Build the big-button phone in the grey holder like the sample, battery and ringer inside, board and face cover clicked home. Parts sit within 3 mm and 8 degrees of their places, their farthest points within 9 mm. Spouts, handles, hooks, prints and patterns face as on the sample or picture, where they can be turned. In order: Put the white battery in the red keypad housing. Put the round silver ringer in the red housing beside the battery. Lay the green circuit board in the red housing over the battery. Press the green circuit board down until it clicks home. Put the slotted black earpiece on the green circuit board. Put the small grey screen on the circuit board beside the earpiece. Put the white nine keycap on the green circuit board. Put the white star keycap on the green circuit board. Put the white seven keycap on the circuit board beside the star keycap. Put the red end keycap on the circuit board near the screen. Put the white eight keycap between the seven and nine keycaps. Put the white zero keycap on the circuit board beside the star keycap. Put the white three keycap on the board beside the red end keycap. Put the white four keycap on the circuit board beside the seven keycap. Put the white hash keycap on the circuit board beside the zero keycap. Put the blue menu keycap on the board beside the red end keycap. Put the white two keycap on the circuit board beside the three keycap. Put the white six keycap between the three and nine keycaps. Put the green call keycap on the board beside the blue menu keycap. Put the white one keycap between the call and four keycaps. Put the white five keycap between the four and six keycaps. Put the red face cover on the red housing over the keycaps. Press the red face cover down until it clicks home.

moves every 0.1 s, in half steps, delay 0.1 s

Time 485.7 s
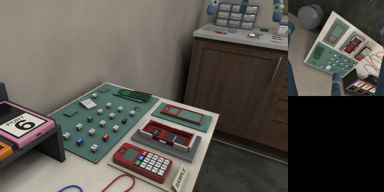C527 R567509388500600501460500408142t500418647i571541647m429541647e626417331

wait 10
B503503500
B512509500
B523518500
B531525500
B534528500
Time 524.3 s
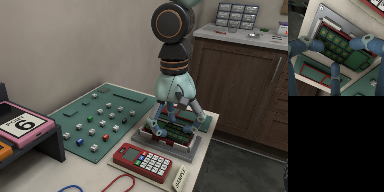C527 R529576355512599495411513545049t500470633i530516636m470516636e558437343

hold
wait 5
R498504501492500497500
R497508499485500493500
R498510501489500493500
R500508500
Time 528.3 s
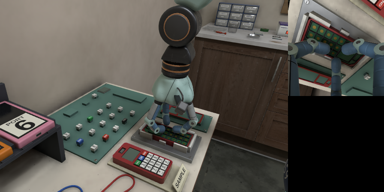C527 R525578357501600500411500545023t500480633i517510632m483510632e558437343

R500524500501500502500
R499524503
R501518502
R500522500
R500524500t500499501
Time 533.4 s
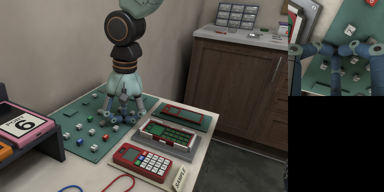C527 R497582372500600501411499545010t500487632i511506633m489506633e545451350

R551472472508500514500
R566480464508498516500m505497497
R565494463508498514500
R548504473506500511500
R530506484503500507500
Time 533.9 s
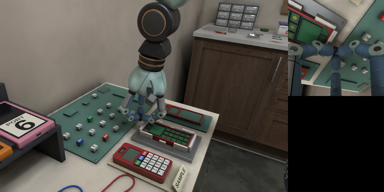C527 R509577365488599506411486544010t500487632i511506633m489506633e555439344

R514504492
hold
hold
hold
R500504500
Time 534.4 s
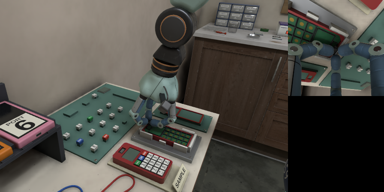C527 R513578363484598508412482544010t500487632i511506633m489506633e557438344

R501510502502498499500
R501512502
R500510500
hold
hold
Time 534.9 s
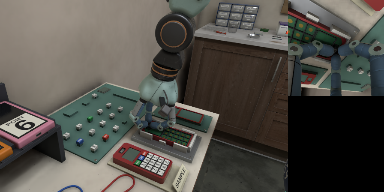C527 R513580363485598508411482543010t500487632i511506633m489506633e555439344

hold
Rt500502499i498499498m502498498
Rt500501500i499500500m501500500
Rt500498500i502501500m499501500
hold
Rm498501500
hold
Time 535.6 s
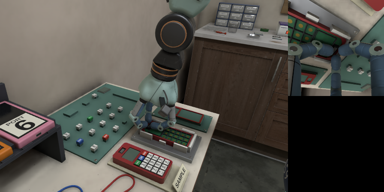C527 R513580363484598508411482543012t500486632i512507633m489507633e555439344

hold
R495494508t500489501i510506500m490506500
R486488520t500483501i515509500m485509500
R471488543497500497500
R456492566496502495500
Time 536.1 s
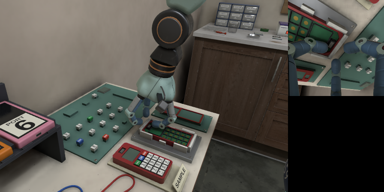C527 R511578366485598508411483543037t500473634i523513633m478513633e556439345

R445498581496504495500t500498499
R441500587498502494500
R438500590497502493500
R438500592497502493500
R438500592498504494500
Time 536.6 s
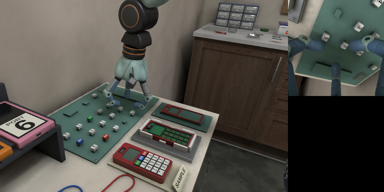C527 R496577389491600504411490545048t500469633i528516633m472516633e550448355

R438500592498504494500
R438500592498502494500
R438502590499502496500
R442508584499504496500
R448516573499502496500
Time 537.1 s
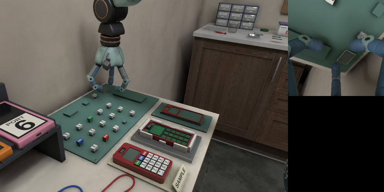C527 R478578415498600501413498548048t500469633i528516633m472516633e540473369

R466520547499502498500
R482520522
R492512507
hold
hold
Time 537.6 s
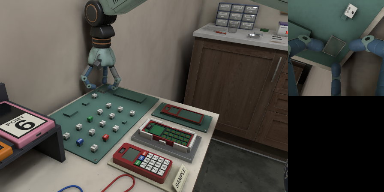C527 R474582422499600500413499549048t500469633i528516633m472516633e538486373

R500506500
R500512500
R498512501
R497510499
hold
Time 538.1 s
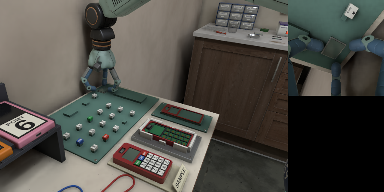C527 R474584422499600501413499549048t500469633i528516633m472516633e538487373

hold
Rt500504500i496497500m504498499
hold
Ri496497500m504497500
Rt500506500i495498500m504497500
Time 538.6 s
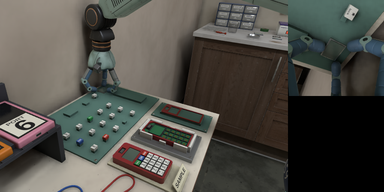C527 R473585422499600501413499549041t500472633i525514633m475515632e537487373

Rt500506500i495498500m504497500
Ri495498500m504497500
Rt500500499i498498498m503499498
Rt500501497i495497496m506497496
Rt500503497i493496495m507496495
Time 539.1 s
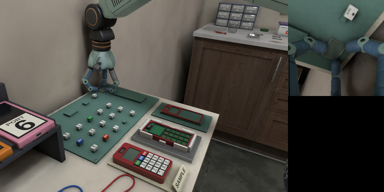C527 R474585422499600501413499549036t500475633i523513633m477513633e537487373

Rm506497497
Ri494497497
hold
hold
R502488499
R506476493
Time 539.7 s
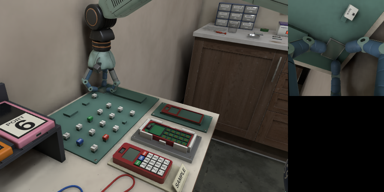C527 R474585422499600501413499549036t500474632i523513633m477513633e537487373

R517464477
R531462456
R547472437501500502500
R558486422501498504500
R561496417
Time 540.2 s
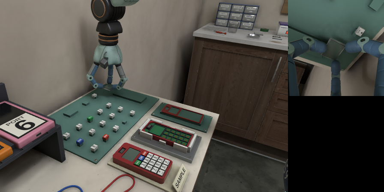C527 R482577411497600501413497549036t500474632i523513633m477513633e541470368

R562500415501498502500
R563500417
R563500417500498500500
R563500417501498502500
R561500417
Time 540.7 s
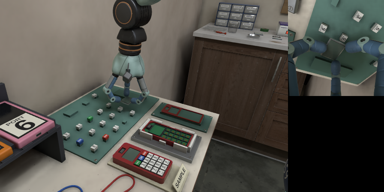C527 R498577388495600503412494547036t500474632i523513633m477513633e549451357

R562500415501500502500
R561502417501498502500
R555502426
R550502434500498500500
R534504455
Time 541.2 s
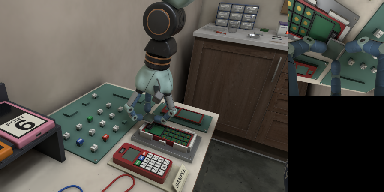C527 R514577366492600504412491546036t500474632i523513633m477513633e556439346

R520504473
R508504488
hold
R500500500
hold
hold
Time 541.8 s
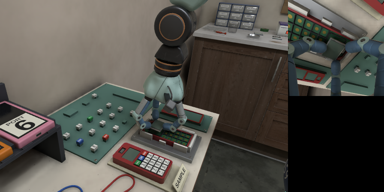C527 R518578361492600504412491546036t500474632i523513633m477513633e557437344

R498504501
R500508500
R500510500
R500510500
hold
hold
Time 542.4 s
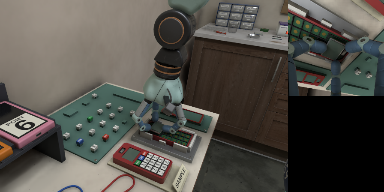C527 R518580361493600504412492546036t500474632i523513633m477513633e556439344

hold
Rt500502499i497498498m503499498
Rt500501500i499500500m501500500
Rt500498500i502501500m498501500
Rt500497500
Ri503501500
hold
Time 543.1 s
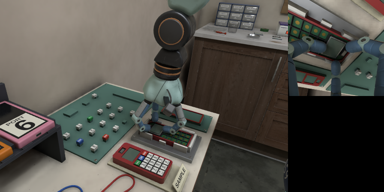C527 R518580361492600504412491546039t500473633i524513633m476513633e556439344

Ri501501500m499501500
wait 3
R496494506500498500500t500511500i490494500m510495500
R490490512500492500500t500503500i497498499m503498499
R481490524501472497500t500504500i496498500m503498500
R473492536500450496500t500502500i495497500m505497500
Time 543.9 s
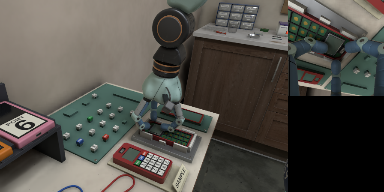C527 R517579362492600504410491544030t500477633i520512633m480512633e556438344

R468496540500440496500t500503500i496498500m504498500
R469498542502438495500t500503500i496498500m505497500
R471500541502438495500t500504500
R469502542500438496500t500501499i497498498m503498498
R470506539500438496500t500502500i499499500m501500500
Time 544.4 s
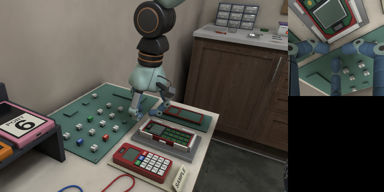C527 R509577373496600502400496492022t500480633i516509633m484509633e554443349

R470506539500440496500t500501499i497498498m503499498
R477508530499452496500t500499500i500500501m499500500
R487512518499466498500t500501500m499500500
R494508507500484500500m498501501
Ri501501500
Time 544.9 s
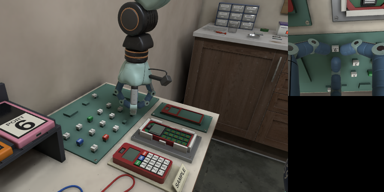C527 R503580381499600500415499447019t500481632i514508632m485508632e549449354

R500500500
R500500500502500499500
hold
R500500500500500500500
hold
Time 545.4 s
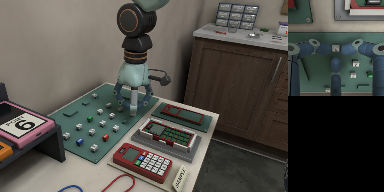C527 R502580382499600501416500445020t500482632i515509632m485509632e549449354

hold
R502506499
R502512499
R500512500
R500510500500498500500
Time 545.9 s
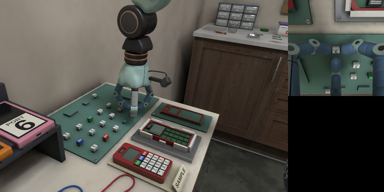C527 R503581382499600500416500445020t500482632i515509632m484509632e548450355

hold
hold
R500500500t500505500i496497500m504498500
hold
Rm504498500
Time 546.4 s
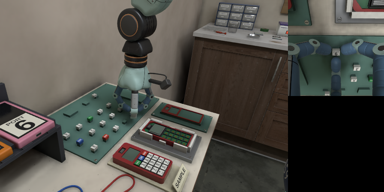C527 R503582382499600500417500445018t500483632i515509632m485509632e548451355

Rt500504500i496498500m504497500
Rt500504500i496498500m504498500
Rt500502500i498499500m502499500
Rt500501498i497499497m503498497
Rt500503497i494497495m506497495
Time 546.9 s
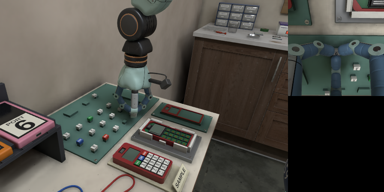C527 R503582382499600500417500445009t500488633i511506633m489507633e548451355

hold
hold
R501490497
R508480493
R526474479
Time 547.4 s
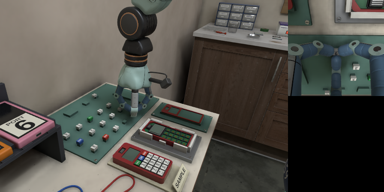C527 R503581381499600500417500445009t500488633i511506633m489507633e548450355

R547472465
R565482452
R577492443
R580498440
R579500438
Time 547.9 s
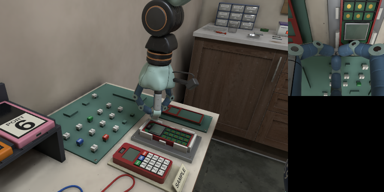C527 R519576370499600501417499445009t500488633i511506633m489507633e556440349

R572500443
R561502453499498498500
R546504468
R528504479
R512502491
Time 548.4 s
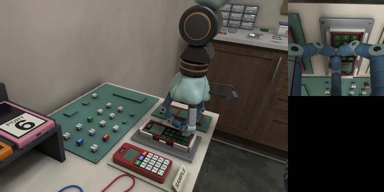C527 R535577357499600500417500444009t500488633i511506633m489507633e563434343

R503502497
hold
hold
R500504500498502501500i495496496m505496496
R500510500
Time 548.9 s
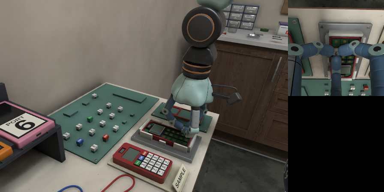C527 R536578356500600500417500444009t500488633i511506633m489507633e563433343

R500512500
R499510498
hold
R500502500
hold
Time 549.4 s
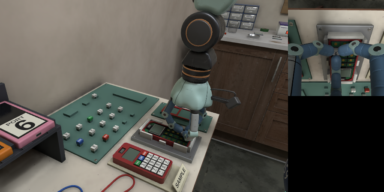C527 R536580356499600499417499445009t500488633i511506633m489507632e561435344

hold
Rt500503498i496497498m503497498
Rt500501499i499499499m501499499
Rt500499500i501501500m499501500
Rt500497500i503502500m498502500
hold
Ri502501500m498501500
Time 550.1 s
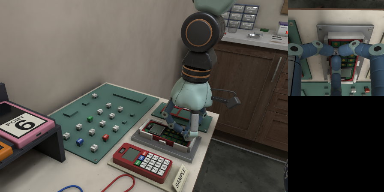C527 R536580356499600499417499445011t500487633i512507633m489507632e561435344

R498498501t500497500i503501500m497501500
R491494505i502501500
R482490513500496500500
R458492531500484500500
R439494547500472500500
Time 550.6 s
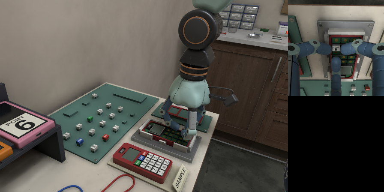C527 R534579358499600499417499444019t500482633i515508633m485509632e561435344

R424498559500464500500
R417500563501462502500
R411500566503460501500
R413500563503460501500
R413500565501460502500
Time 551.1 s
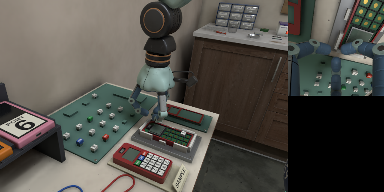C527 R513578373500600500439499420019t500482633i515509633m485509632e554442350

R413500565501462502500
R413500565501462502500
R413500563501460502500
R413500563501460502500
R415500564503462501500
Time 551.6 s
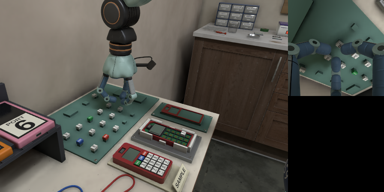C527 R487577392500600499477499403019t500482633i515509633m485509632e543460359

R420502560503464501500
R430506552501468502500
R450510538501476502500
R471512519501486502500
R488508507
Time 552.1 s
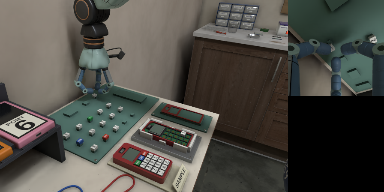C527 R471579405500600500504500400019t500482633i515509633m485509632e536476365

R496504501
hold
R500500500
R500500500
R500506500
R501512502
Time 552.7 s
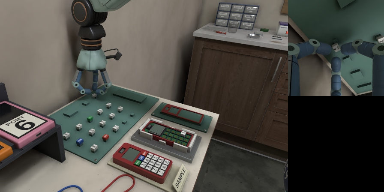C527 R469580406499600500506500400019t500482633i515509633m485509633e535479365

R501512502
R500508500501502502500
R500504500
hold
hold
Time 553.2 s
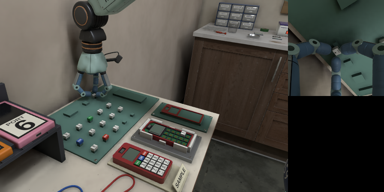C527 R469582406499600500505500400019t500482633i515509633m485509633e535479365

Rt500506500i495498500m504497500
hold
Ri495497500m504497500
Rt500505500i495497500m505498500
Rt500502500i498498500m501500500
Rt500502498i497498497m503498497
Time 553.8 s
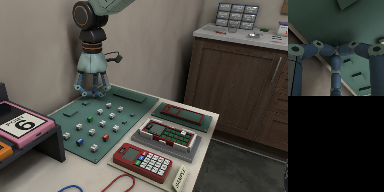C527 R469582406499600500505500400009t500488634i510506634m488507634e535479365

Rt500503496i495497495m506496495
Rt500502497i496498496m505497496
Ri497498498
hold
hold
